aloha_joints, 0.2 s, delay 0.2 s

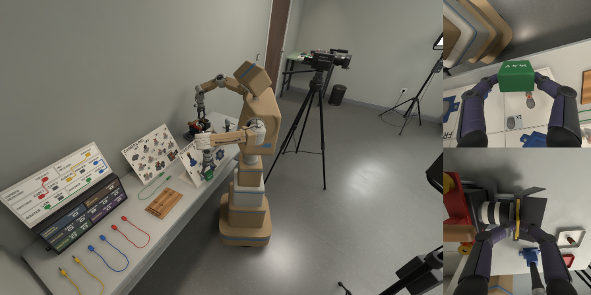R joints 98 43 -127 65 -65 18 -120, 439 -467 997, -2 -2 -100, -59 -81 3, 0, tips 0 -7 145, 0 7 146. L joints 95 21 -126 112 -57 -8 45, 317 196 952, 0 0 -100, 68 74 0, 51, tips 0 33 145, 0 -35 146. Torso joints 649. Base. Camera 171 1232 2033, 4 -78 -63, -100 -5 0
[1.656, 0.362, -2.191, 1.954, -0.988, -0.139, 0.782, 0.40, 0.000, 0.033, 0.145, 0.000, -0.035, 0.146, 1.713, 0.754, -2.220, 1.132, -1.126, 0.311, -2.101, 0.00, 0.000, -0.007, 0.145, 0.000, 0.007, 0.146, 0.649, 0.000, 0.000, 0.000]

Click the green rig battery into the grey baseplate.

[1.658, 0.362, -2.190, 1.954, -0.989, -0.137, 0.782, 0.28, 0.000, -0.003, 0.131, 0.000, 0.016, 0.122, 1.711, 0.755, -2.220, 1.131, -1.123, 0.311, -2.102, 0.06, 0.000, -0.013, 0.145, 0.000, 0.013, 0.146, 0.649, 0.000, 0.000, 0.000]
